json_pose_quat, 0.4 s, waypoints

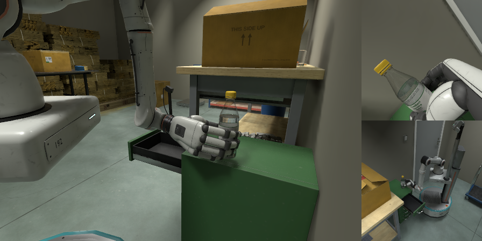R 574 216 706, 97 14 -20, 14 -99 -1, 47, tips 21 31 176, 30 98 177, 5 101 177, -18 102 172, -39 98 155. Camera 358 -360 931, 9 95 -29, 100 -9 0
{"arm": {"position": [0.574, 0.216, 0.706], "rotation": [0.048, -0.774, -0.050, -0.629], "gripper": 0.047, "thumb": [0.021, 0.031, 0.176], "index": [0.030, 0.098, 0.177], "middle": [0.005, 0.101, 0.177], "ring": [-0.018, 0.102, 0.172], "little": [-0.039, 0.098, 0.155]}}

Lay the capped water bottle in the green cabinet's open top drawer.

{"arm": {"position": [0.582, 0.258, 0.728], "rotation": [0.064, -0.807, -0.129, -0.572], "gripper": 0.032, "thumb": [0.022, 0.048, 0.173], "index": [0.030, 0.087, 0.175], "middle": [0.006, 0.095, 0.176], "ring": [-0.018, 0.101, 0.172], "little": [-0.039, 0.097, 0.155]}}
